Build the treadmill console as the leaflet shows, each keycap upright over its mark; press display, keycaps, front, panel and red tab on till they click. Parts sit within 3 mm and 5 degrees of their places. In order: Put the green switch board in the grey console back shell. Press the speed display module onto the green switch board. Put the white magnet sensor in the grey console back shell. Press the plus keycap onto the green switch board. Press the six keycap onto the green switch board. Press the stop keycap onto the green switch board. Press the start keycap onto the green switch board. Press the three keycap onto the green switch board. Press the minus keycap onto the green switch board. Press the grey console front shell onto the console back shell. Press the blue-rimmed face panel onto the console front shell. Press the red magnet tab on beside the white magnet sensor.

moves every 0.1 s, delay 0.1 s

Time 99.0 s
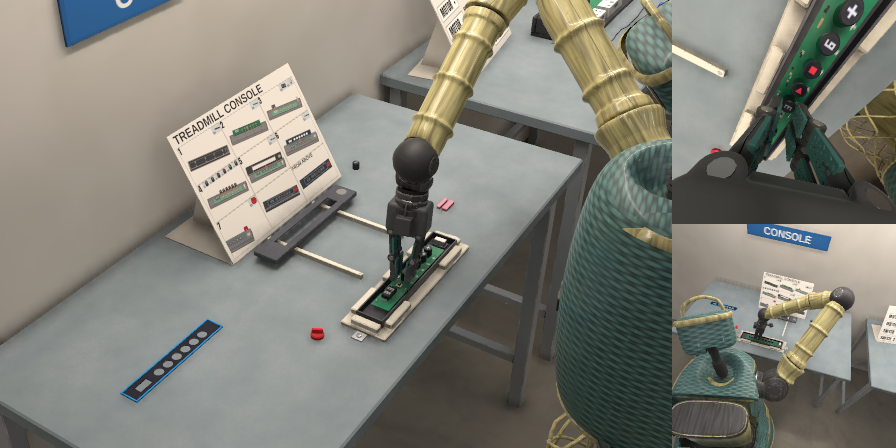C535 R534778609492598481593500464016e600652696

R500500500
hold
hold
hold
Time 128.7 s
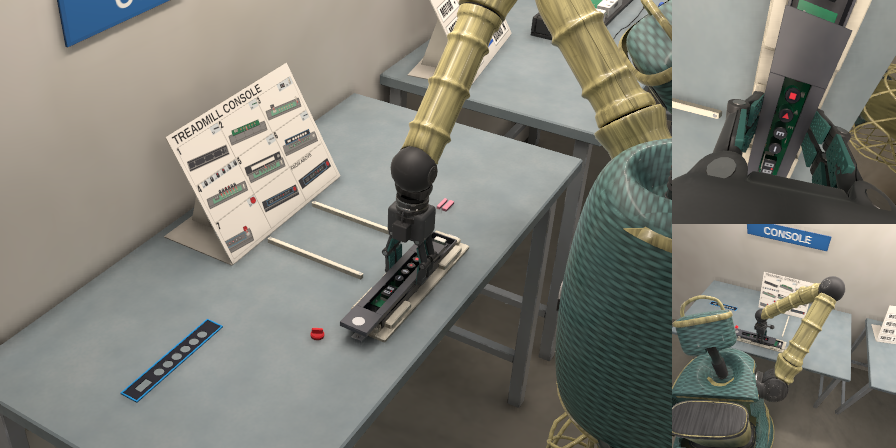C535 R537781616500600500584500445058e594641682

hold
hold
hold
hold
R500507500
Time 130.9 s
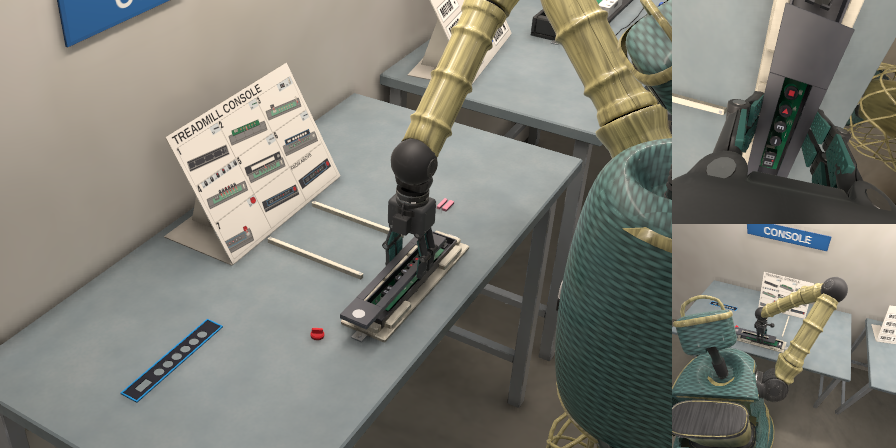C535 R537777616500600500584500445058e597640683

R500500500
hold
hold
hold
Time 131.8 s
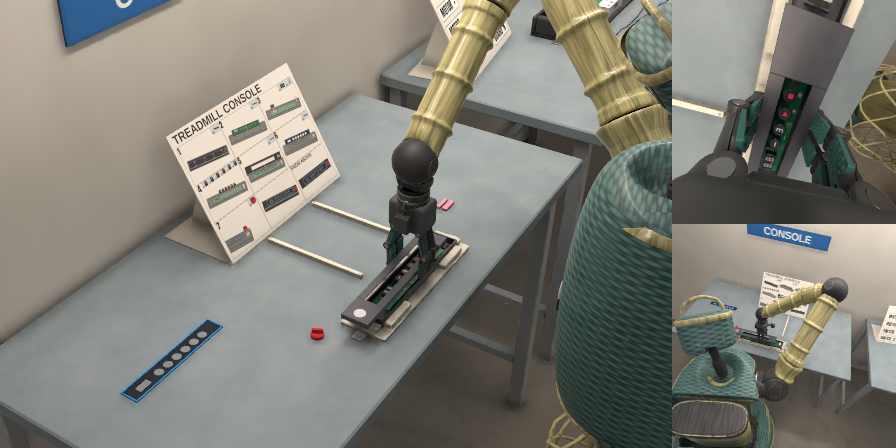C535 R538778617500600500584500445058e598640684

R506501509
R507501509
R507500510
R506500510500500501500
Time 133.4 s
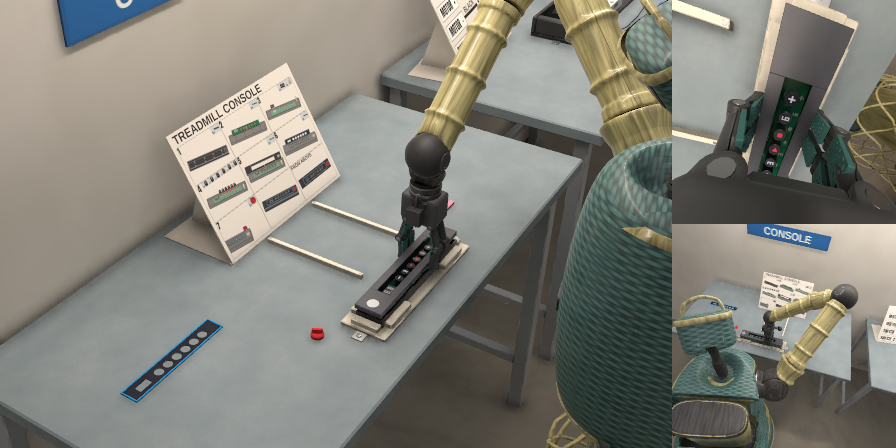C535 R544781627500600500584500445058e607643692

R500503500
R500503500
R500505500
R500507500
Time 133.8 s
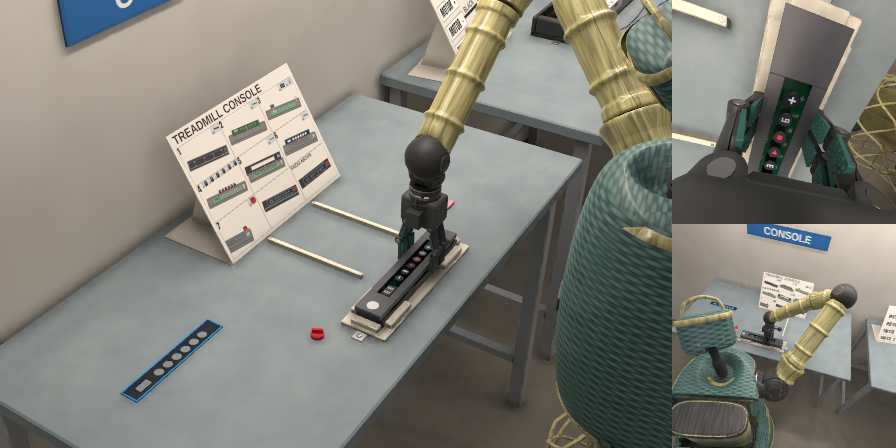C535 R544782627500600500584500445058e606643692

R499508499
hold
R500507499
R500502500
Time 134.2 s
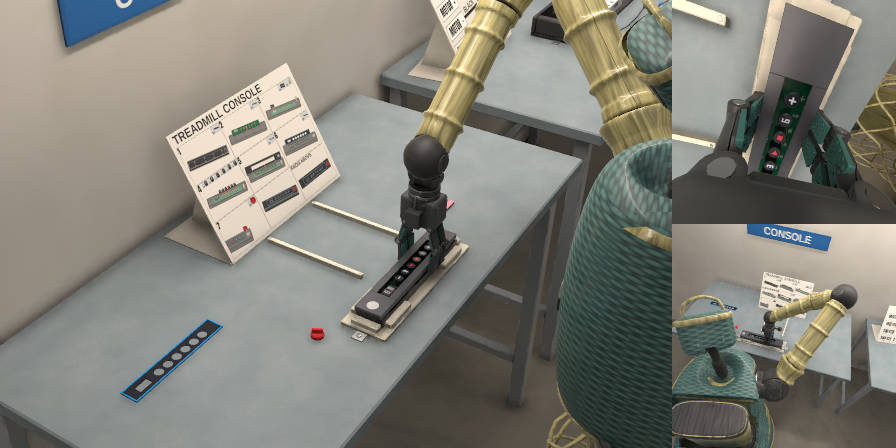C535 R544782627501600499584499445058e605644692

R500497500
R500496500
R500497499
hold
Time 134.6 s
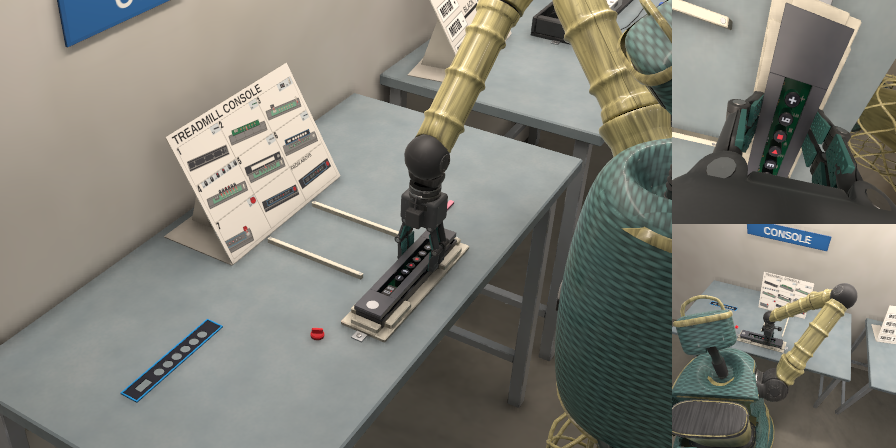C535 R544781627500600500584500445058e606642691

R500499500
hold
hold
R500504500e498504503
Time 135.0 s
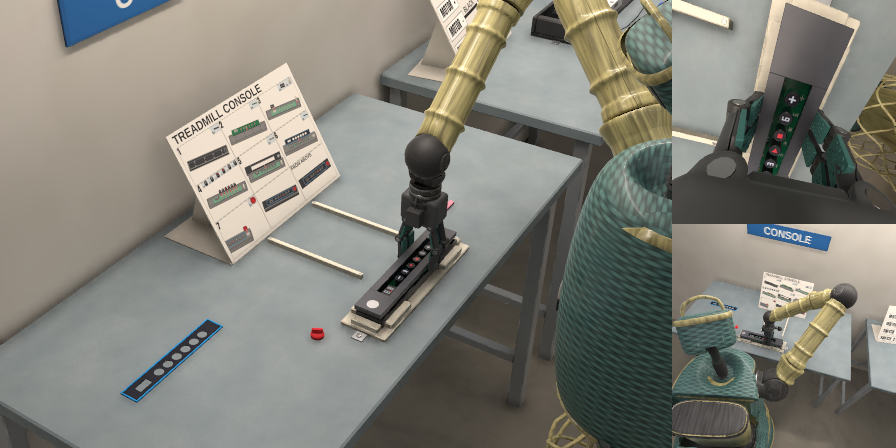C535 R544781627500600500584500445058e606642691

R500508500
R500509500
R500511500
R500512500
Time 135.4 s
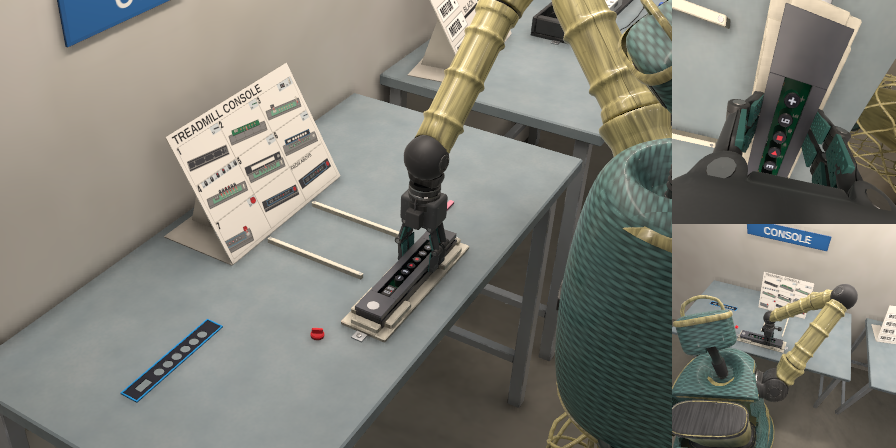C535 R544782627501600499584499445058e606644692

R500512499
hold
hold
hold
R500507499
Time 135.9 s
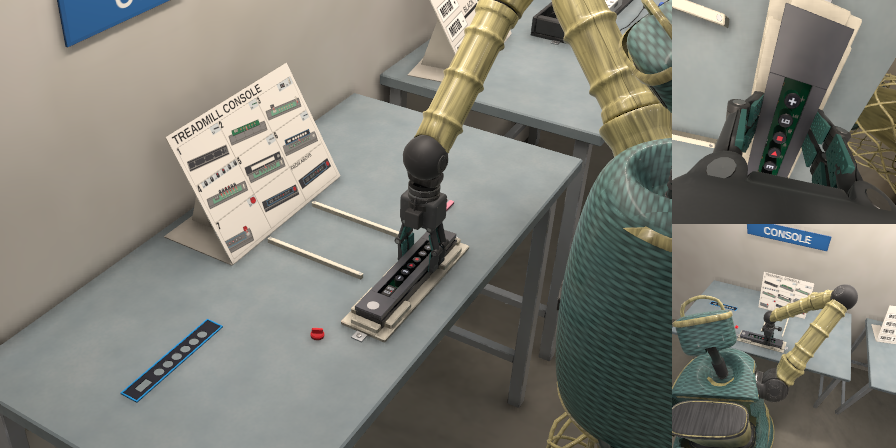C535 R544782627501600498584498445058e606645693

R500503499
R500499500
R499496500
R500496500
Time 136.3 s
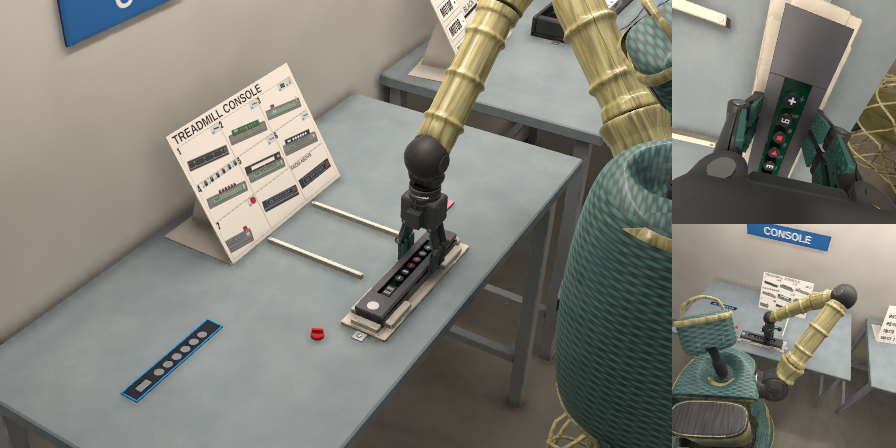C535 R544782627500600500584500445058e606643692

hold
hold
hold
R500501500
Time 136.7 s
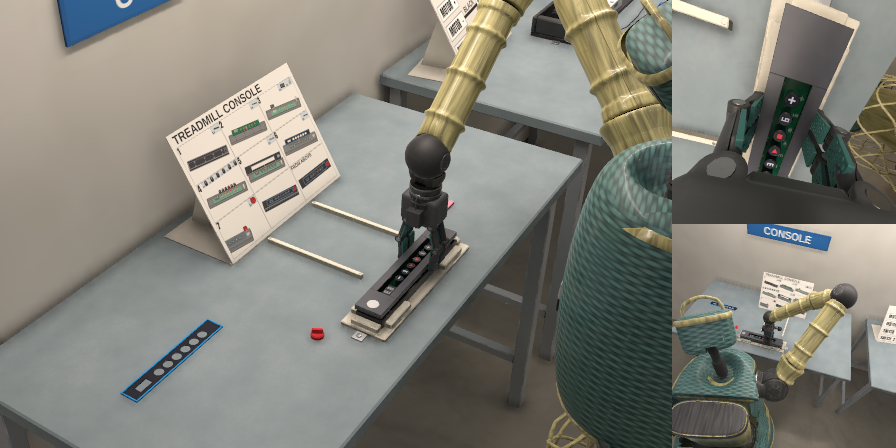C535 R544781627500600500584500445058e606642691

R500502500
hold
R500501499
hold
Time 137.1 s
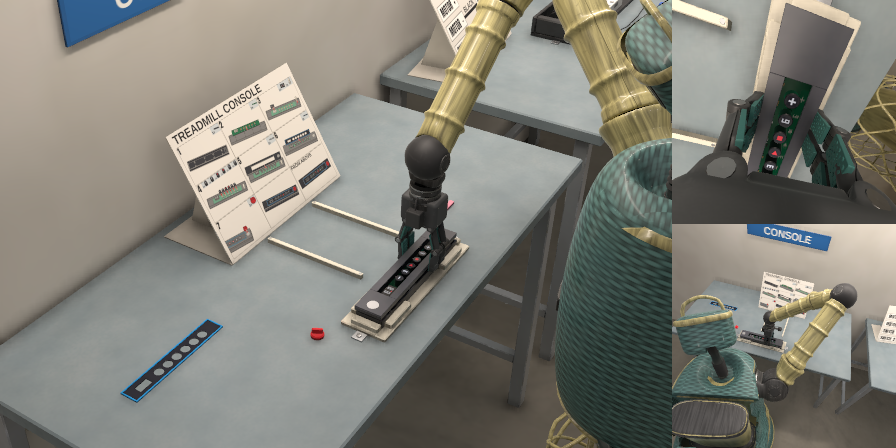C535 R544782627500600500584500445058e606643691

hold
hold
R499500499500500500516
hold
hold
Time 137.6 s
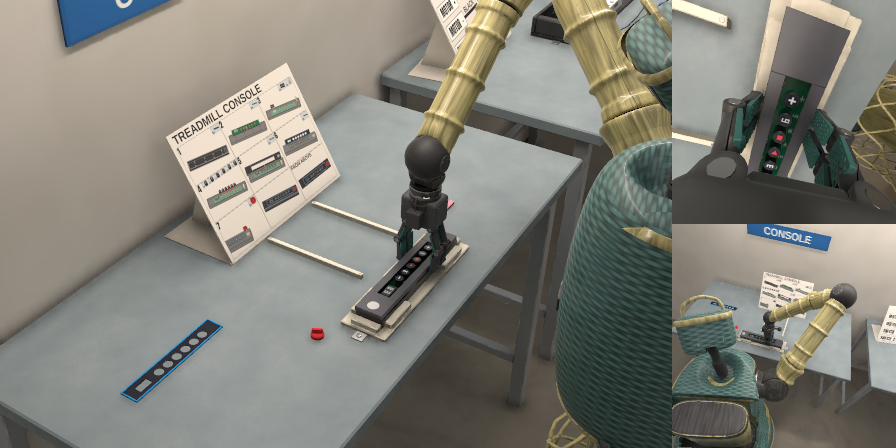C535 R544782627500600500584500445072e606643691

hold
hold
R500500500
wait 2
R496499494e495502499
R492498487
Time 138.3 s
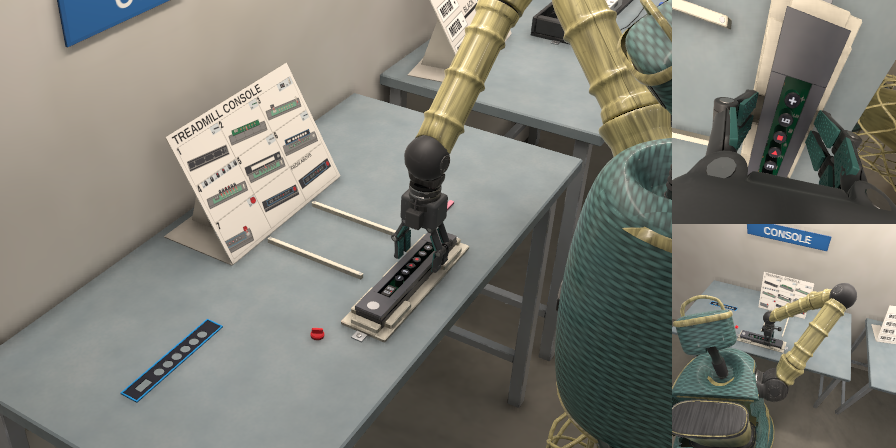C535 R544782627500600500584500445074e605643691

R489498483
R488497480
R490497483
R492498488
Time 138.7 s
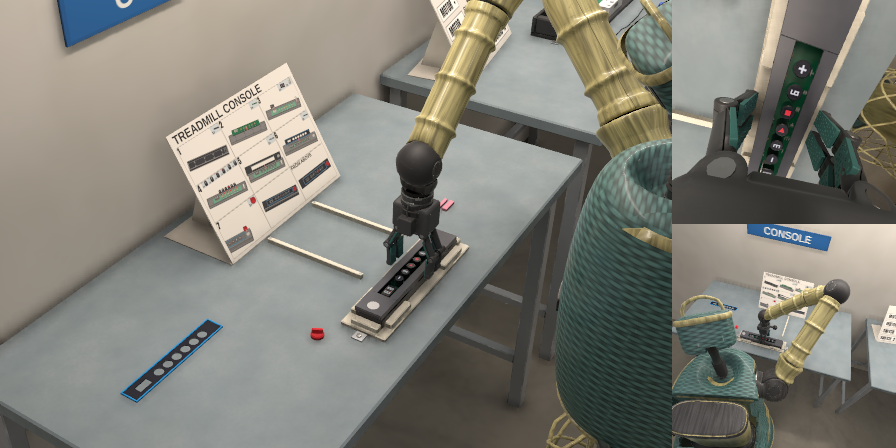C535 R539781619500600500584500445074e599642686

R495499492
R496499493
hold
hold
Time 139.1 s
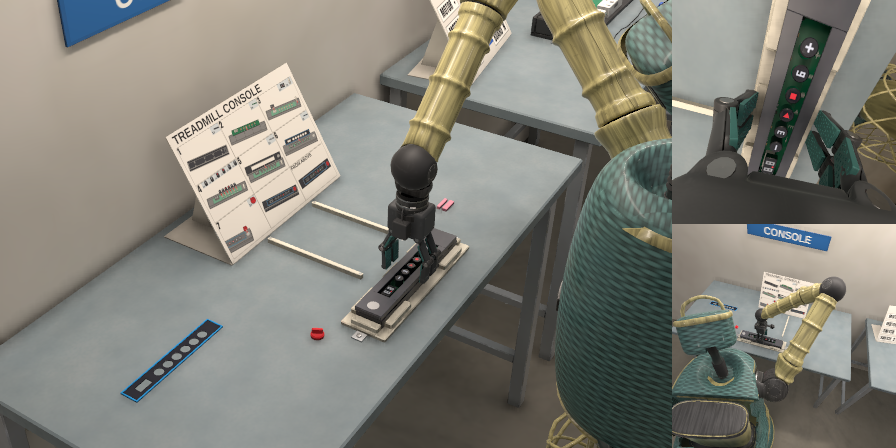C535 R537780616500600500584500445074e595641683

hold
hold
hold
R500500499500500500460
R500500500500500500460
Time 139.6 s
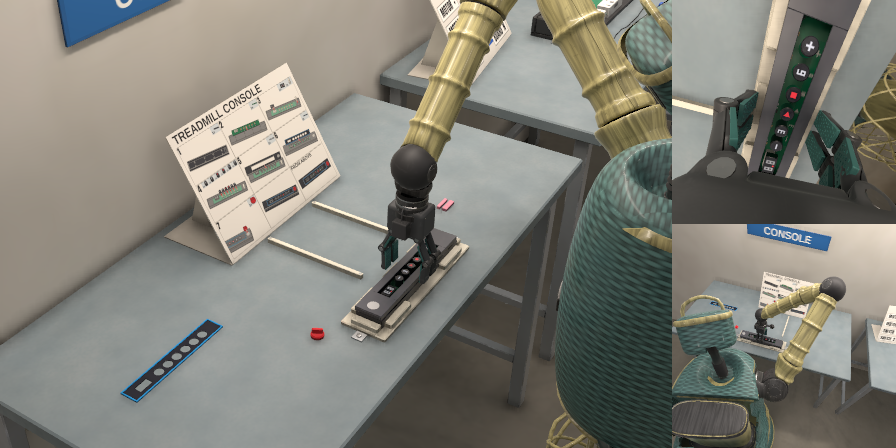C535 R537780616500600500584500445074e595641682

R500500500500500500460
R500500500500500500460
R500500500500500500490
R500500500500500500490
R500500500500500500490
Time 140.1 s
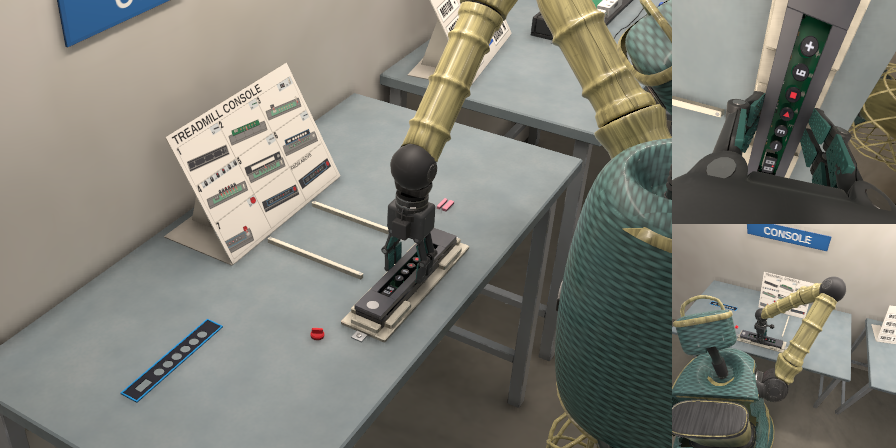C535 R537780616500600500584500445058e595641683

hold
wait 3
R500497499e502501503
R500495499
R500492500
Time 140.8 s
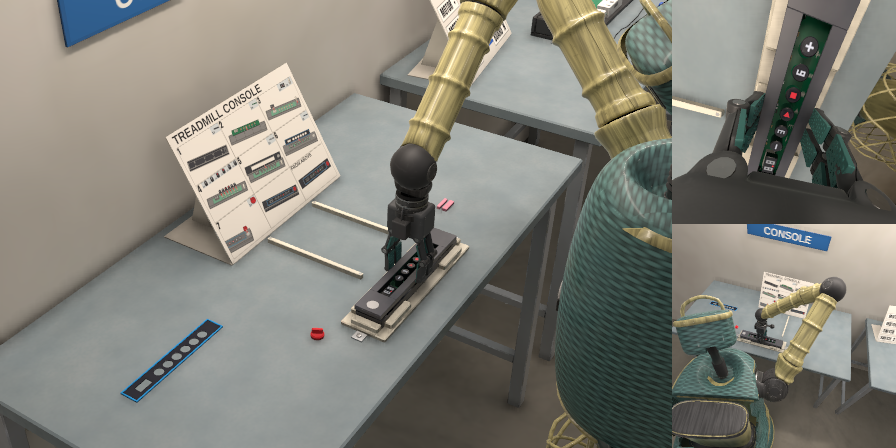C535 R537780616500600500584500445058e595641683

R500489500
R501488500
R500489500
R500492499500502500500
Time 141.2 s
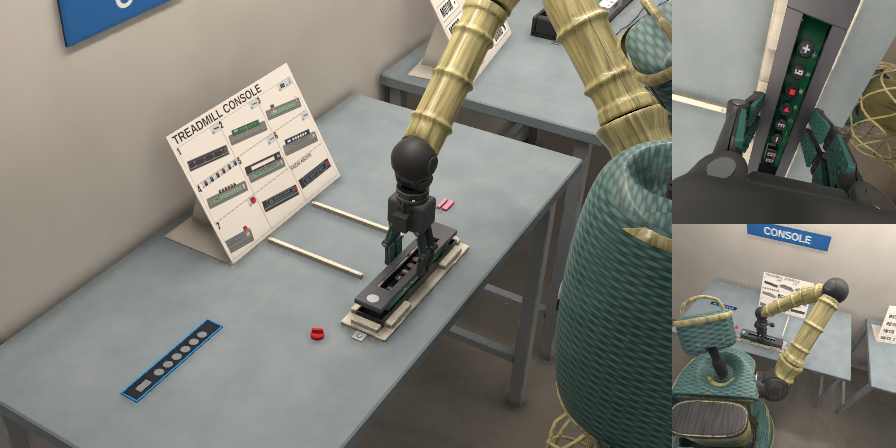C535 R537775616500600500584500445058e599639684

R500494499500506499500
R500496500500510499500
R500499500500515500500e501494494
R500500500500522500500
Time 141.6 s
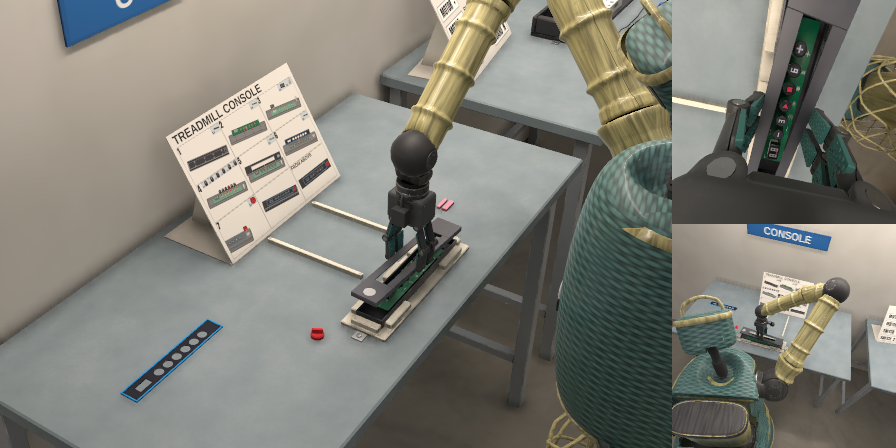C535 R537773616500600500578499438058e600638683

R500500500500527500500e500487484
R500499499501530500500
R501499499501532500500e499483478
R500499500500533500500
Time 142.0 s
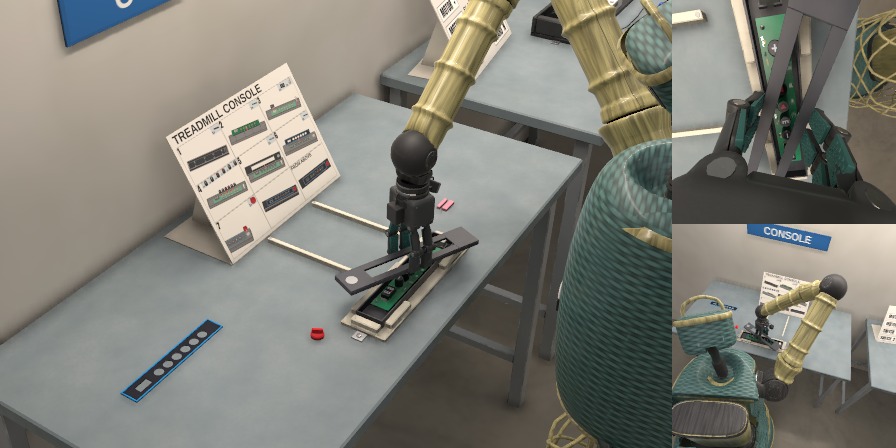C535 R537773616500600500549500413058e600632676

R500500501500534500500
R501500500500534500500e499483473
R500499499501533500500
R500499499501534500500e499485471
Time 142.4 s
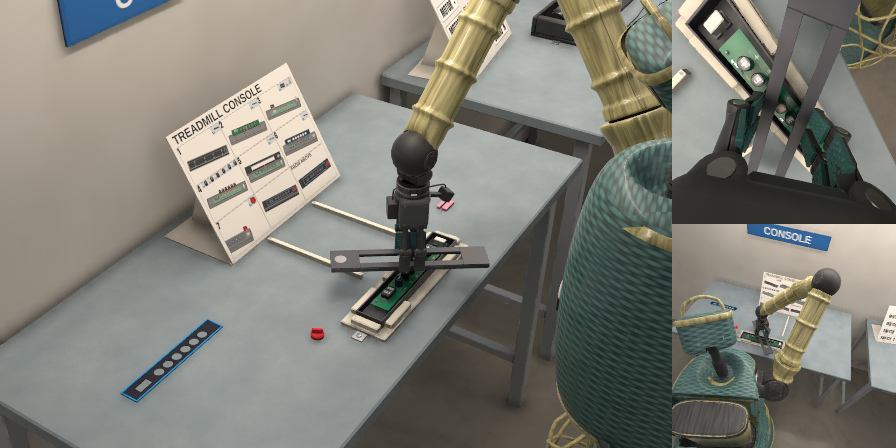C535 R537773616500600499499499400058e600625665

R500499500500534500500
R501499500500533500500
R501499500500533500500
R500500499501534500500e497489470
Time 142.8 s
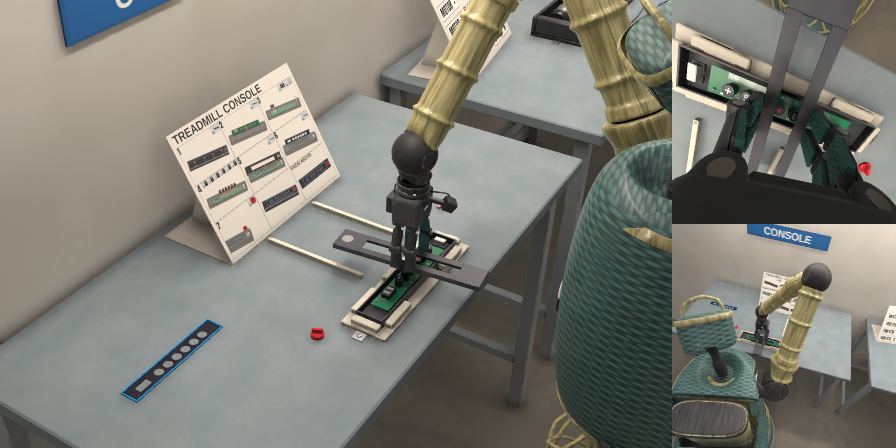C535 R537773616500600500449500414058e599618652

R500500500501534500500
R500499500500533500500
R501499500500533500500
R501500500500534500500
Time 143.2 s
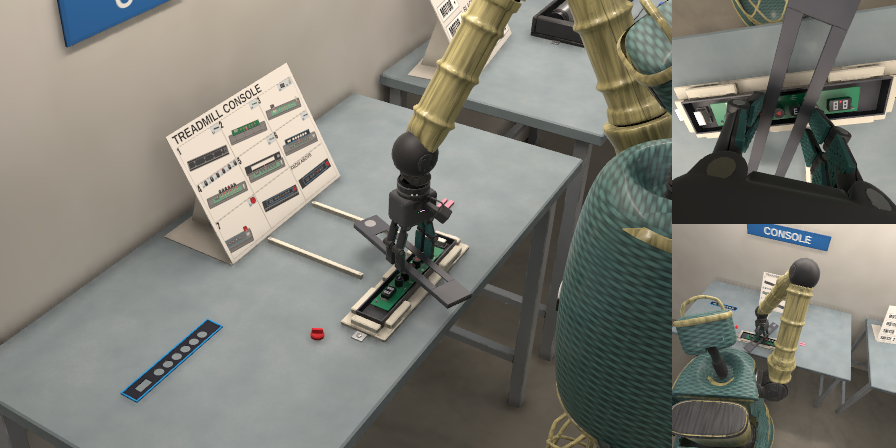C535 R537773616500600500413500451058e598614639

R500500500500534500500
R500499500500533500500e498495475
R501499500500533500500
R501500500501531500500
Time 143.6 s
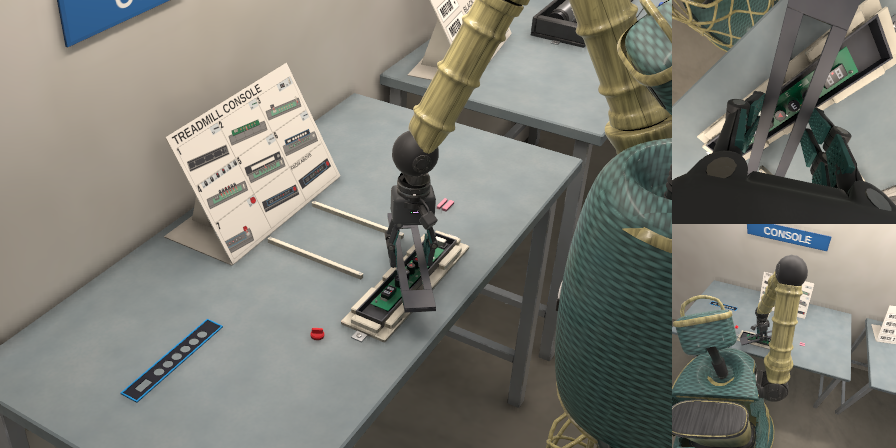C535 R537773616500600500400500501058e597611627

R500500500501528499500e498498479
R500499499500523500500
R500499500500518500500
R501499500500512500500
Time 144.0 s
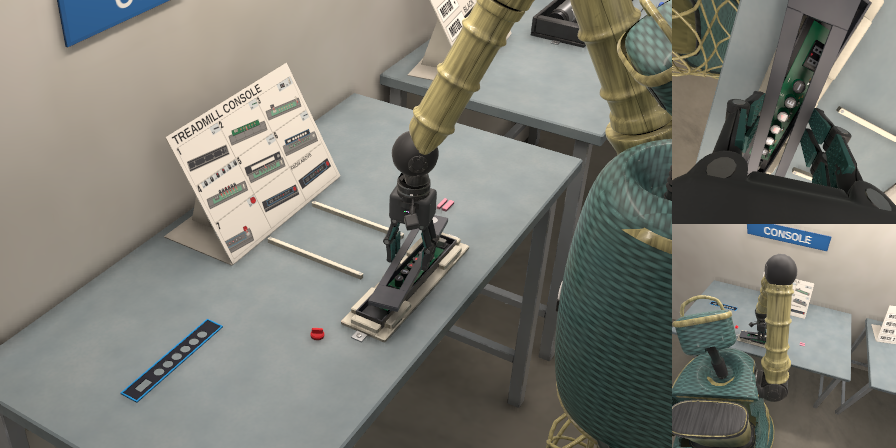C535 R537773616500600500409500542058e596610617

R500501500500507500500
R500504500500504500500
R500507500
R500508500
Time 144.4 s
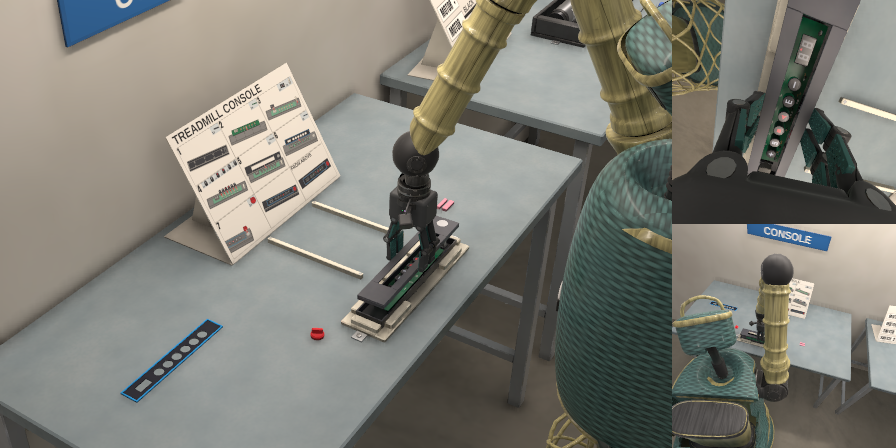C535 R538774616500600500416500554058e595610614

R500507499
R500504499
R500502500
hold
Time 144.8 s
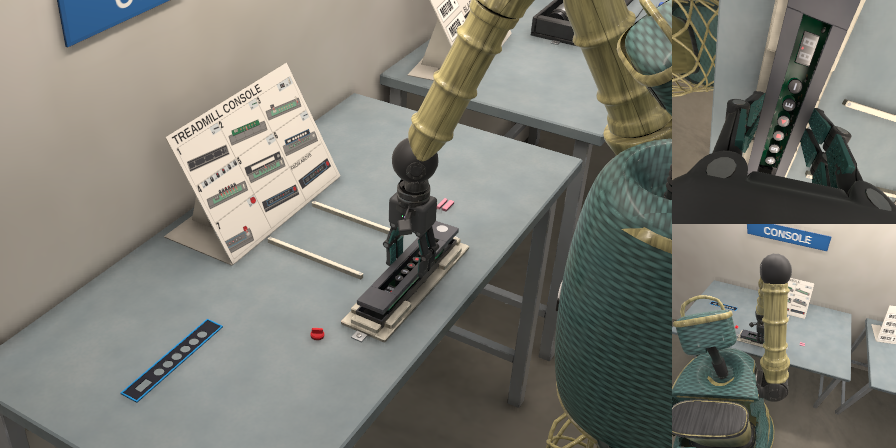C535 R537777616500600500416500554058e592612614

hold
hold
R500503499
R499506500
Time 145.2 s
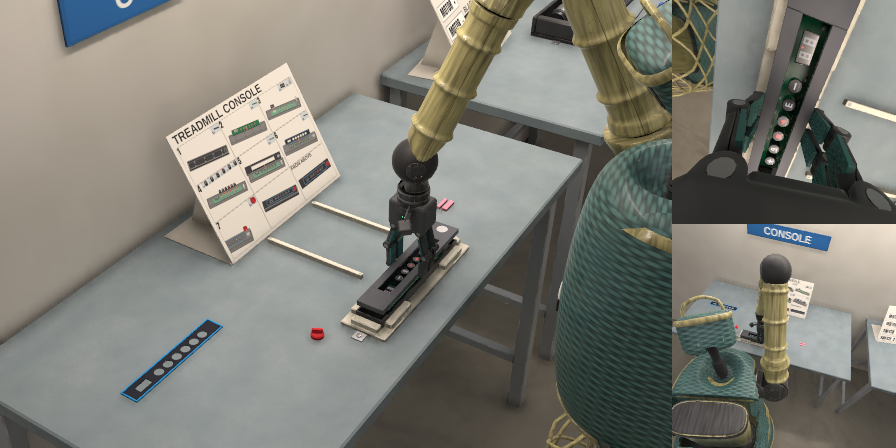C535 R537777616500600500416500554058e591612614

R499506500
R500504500
R500503500
R500504500
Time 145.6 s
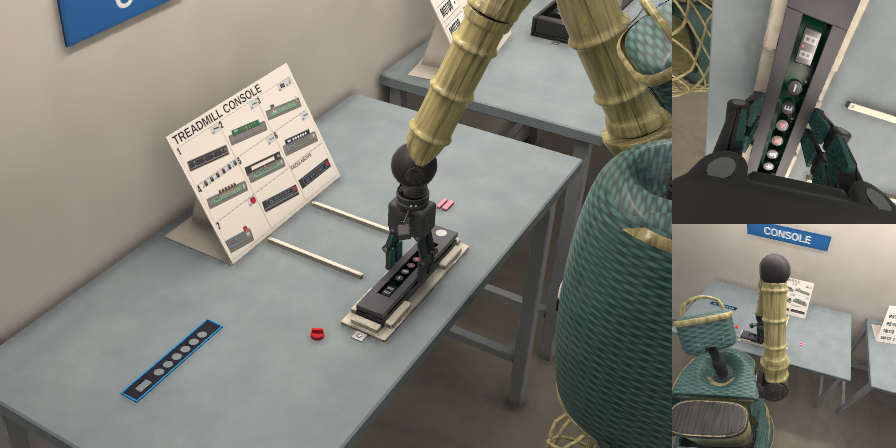C535 R537780617500600500416500554058e589613614

R500505499
R501505500
R501506500
R501508500
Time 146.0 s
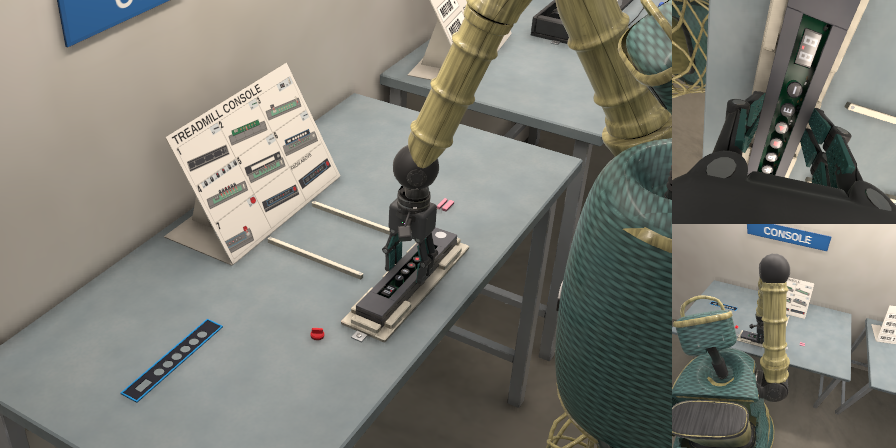C535 R537781616498600500416499554058e588614614

R501510500
R501511500
R500512500
R501513500
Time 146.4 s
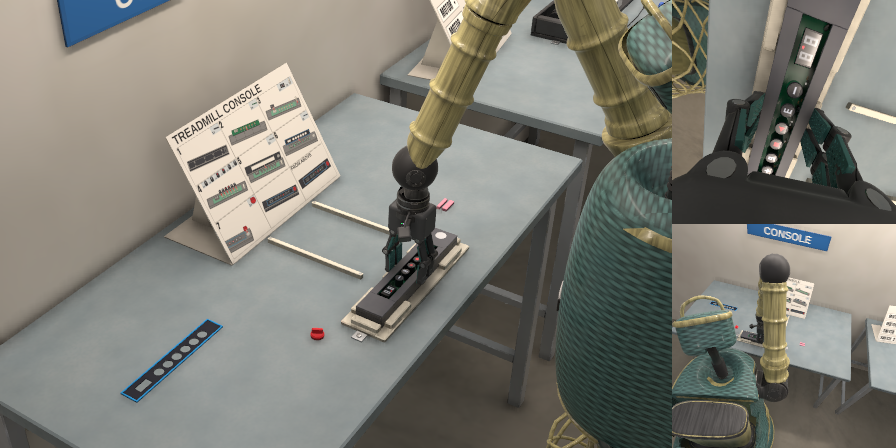C535 R537781616499600500416500555059e587614615

hold
R500510500
R500504500
R501498500
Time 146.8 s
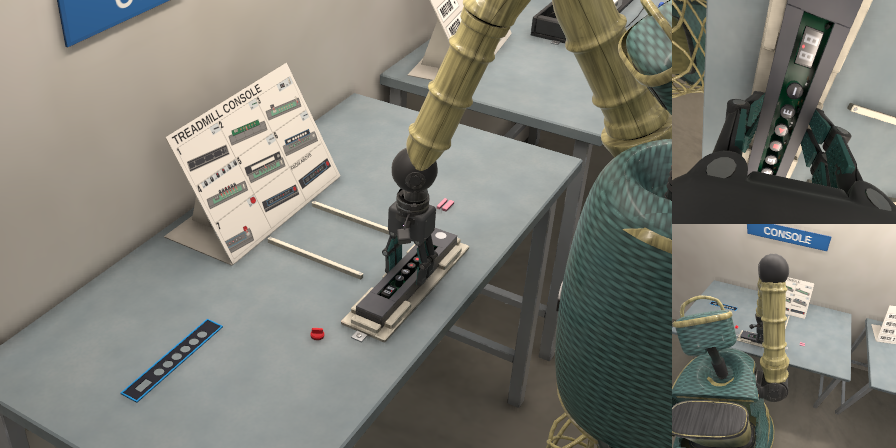C535 R537782616499600500416500555058e586615614

R500497500
hold
R501498500
hold
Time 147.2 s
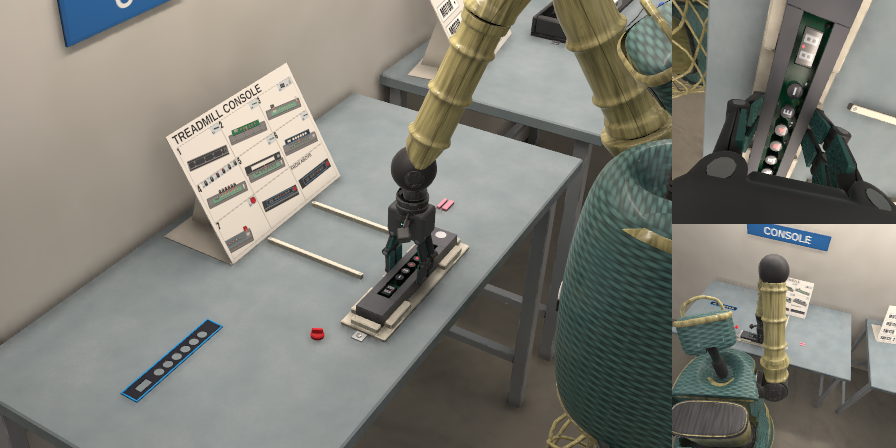C535 R537781616500600500416500554058e587614614

hold
R500501500
R500502500
hold
hold
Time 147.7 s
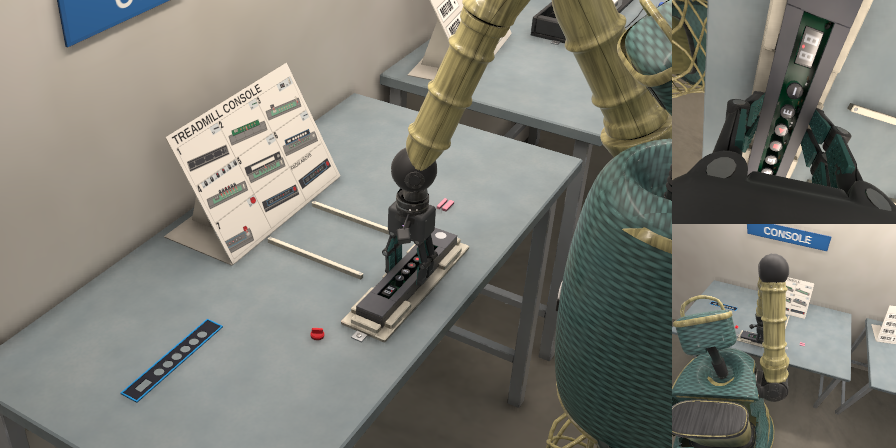C535 R537782616500600500416500554058e587614614

R500500500500500500511
hold
hold
hold
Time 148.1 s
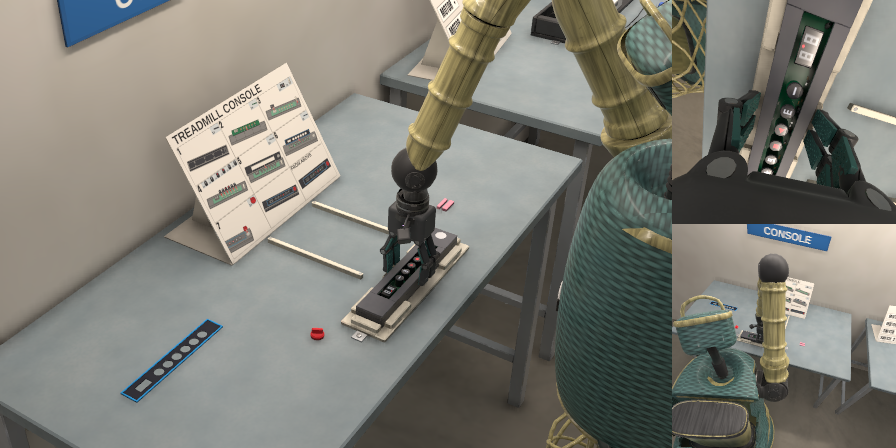C535 R537782616500600500416500554070e587614614

hold
hold
R500497500
R499493499e506497502
R496487498500498500500e510494502
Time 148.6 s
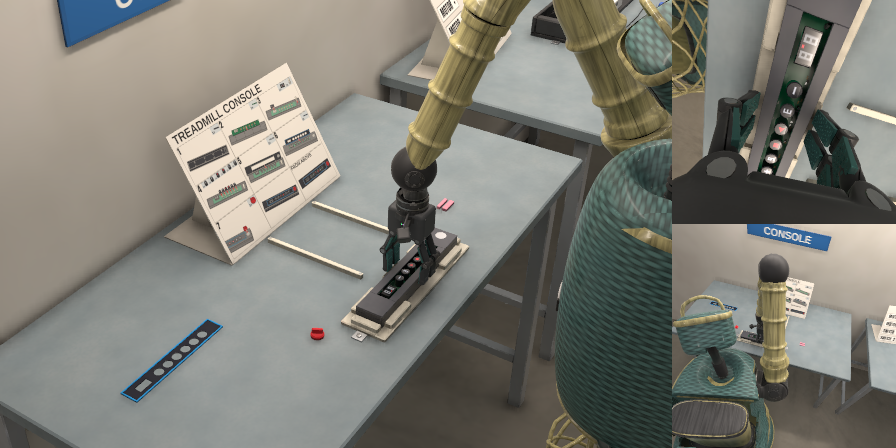C535 R537781616500600500416500554070e587614614

R492482496500496499500e513493500
R484477492500492499500e513493501
R476475488500487500500e511495504
R469477485500480500500e504499508
